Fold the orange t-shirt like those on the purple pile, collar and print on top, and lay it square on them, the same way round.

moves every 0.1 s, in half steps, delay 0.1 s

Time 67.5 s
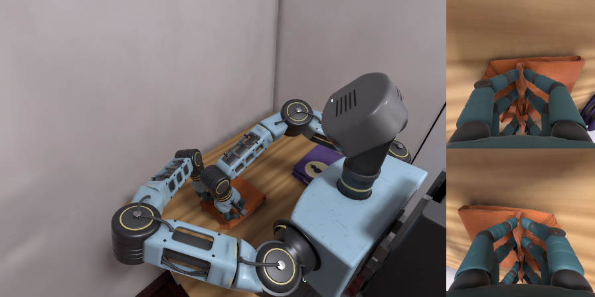C539 R493673375518596522429528436001t518490631i519507631m481506631r481489633e545599403 L474673395524596516571472564002t519510630i519492630m481492631r481510632e447602314

hold
hold
hold
hold
hold
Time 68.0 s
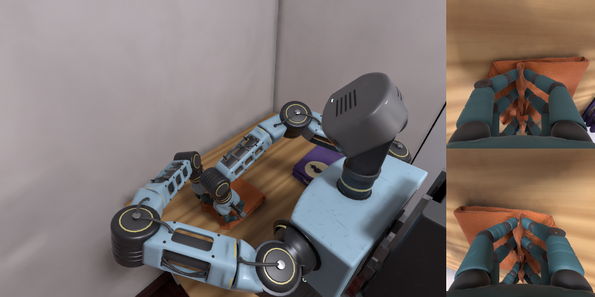C539 R493674375518596522429528436001t518490631i519507631m481506631r481489633e545600403 L473674395524596516571472564002t519510630i519492630m481492631r481510632e447603313

hold
R503498502 L506498502
hold
hold
hold
R503500499
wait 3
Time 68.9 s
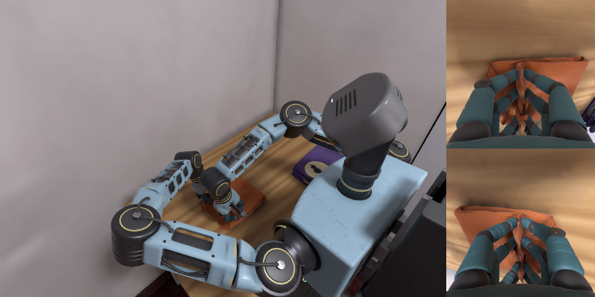C539 R493674375518596522429528436001t518490631i519507631m481506631r481489633e545600403 L474674395524596516571472564002t519510630i519492630m481492631r481510632e447603314

R501500498499500502500t500532478i500459465m500458462r500547460e501494496 L501500498499500502500t500471480i500541466m500541464r500456461
R498500496498500503500t500521487i500471479m500469477r500535475e501494498 L498500496498500503500t500481489i500529480m500529479r500467476e504492505
R496500495496500507500t500496497i500500496m500500495r500505494 L496500495496500507500t500505498i500500497m500500496r500497494
R497500493494500508500t500478500i500524501m500524500r500480499 L494498494493500507500t500522501i500477501m500477500r500521499
R497500493493500507500t500475500i500529501m500528500r500475499 L494498494493500507500t500525501i500472501m500472501r500525499
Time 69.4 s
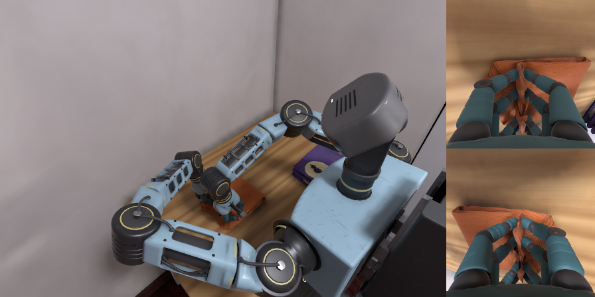C539 R492674374516597520428525435005t518487630i519508629m481509630r481488631e545599403 L473674395522597514572475565006t519513629i519491629m481491630r481511631e448601315

R496500492493500507500t500479501i500527502m500528500r500474500 L494500494492500509500t500521501i500473501m500473501r500526500
R494498494493500507500t500492500i500513500m500513500r500488500 L496500492493500510500t500508500i500488500m500487500r500512500
R494500494493500510500t500499500i500504500m500503500r500497500 L496500492493500510500t500501500i500497500m500497500r500503500
R496500492493500510500t500502500r500501500 L496500492492500509500t500498500
